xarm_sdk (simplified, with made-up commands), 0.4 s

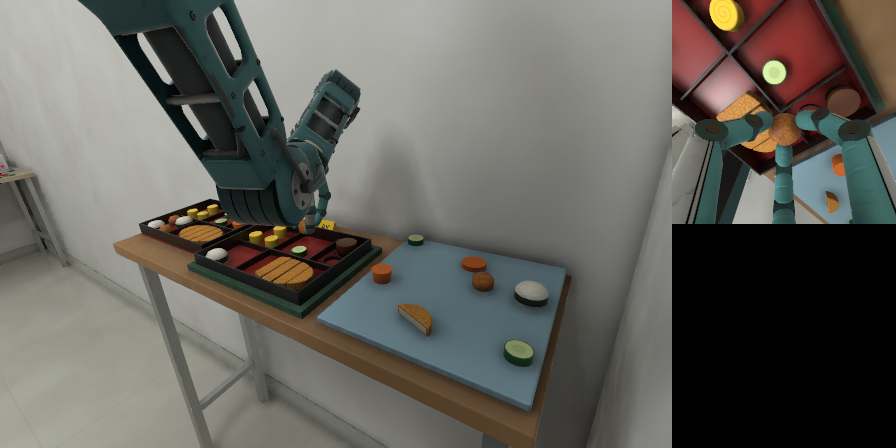R 426 195 94, -5 2 -100, 39 -92 -4, 29, tips 0 -22 153, 20 11 153, -21 12 152. Base. Camera -25 -260 345, 71 60 -38, 61 -78 -9
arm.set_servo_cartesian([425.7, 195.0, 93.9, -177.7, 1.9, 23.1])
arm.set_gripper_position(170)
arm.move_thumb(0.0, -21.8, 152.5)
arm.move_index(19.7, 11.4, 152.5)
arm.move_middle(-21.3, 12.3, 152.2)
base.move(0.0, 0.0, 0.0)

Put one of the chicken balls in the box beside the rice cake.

arm.set_servo_cartesian([354.7, 291.6, 83.8, -176.0, 10.7, 38.1])
arm.set_gripper_position(85)
arm.move_thumb(0.0, -18.4, 151.4)
arm.move_index(14.4, 8.8, 150.4)
arm.move_middle(-16.6, 9.5, 149.7)
base.move(-0.1, 0.0, 0.0)
